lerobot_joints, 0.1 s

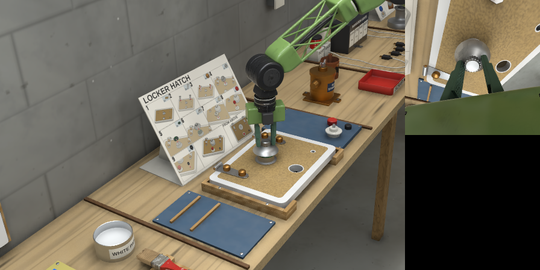R joints -5 53 69 0 58 -76, 1052 82 95, 0 0 -100, -99 17 0, 36. Torso joints 644. Base. Camera 1587 1500 979, -20 -85 -48, -96 27 -7
{"j1.pos": -4.7, "j2.pos": 53.2, "j3.pos": 68.7, "j4.pos": 0.0, "j5.pos": 58.2, "j6.pos": -75.6, "grip.pos": 34, "t1.pos": 644.3, "forward.pos": 0.0, "left.pos": 0.0, "turn_left.pos": 0.0}

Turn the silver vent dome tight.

{"j1.pos": -4.8, "j2.pos": 53.2, "j3.pos": 68.7, "j4.pos": 0.0, "j5.pos": 58.2, "j6.pos": -96.6, "grip.pos": 34, "t1.pos": 644.3, "forward.pos": 0.1, "left.pos": 0.1, "turn_left.pos": 0.0}
